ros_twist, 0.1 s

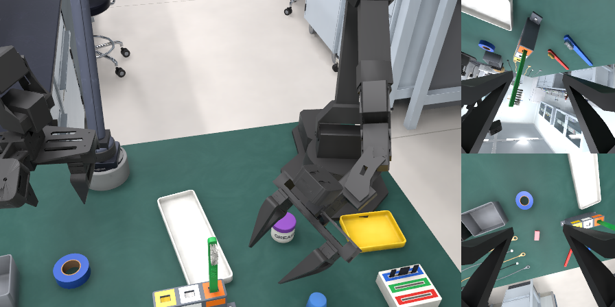R 282 6 215, -3 7 -100, 6 100 7, 66. L 341 293 134, 34 -74 -58, 83 52 -18, 66. Camera 749 205 679, -76 6 -65, 7 100 0

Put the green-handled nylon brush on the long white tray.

right_twist: {linear: {x: 0.000, y: 0.000, z: 0.000}, angular: {x: 0.00, y: 0.00, z: 0.00}}
right_gripper: {position: 0.066}
left_twist: {linear: {x: 0.000, y: -0.059, z: -0.023}, angular: {x: -0.42, y: -0.36, z: -0.41}}
left_gripper: {position: 0.056}
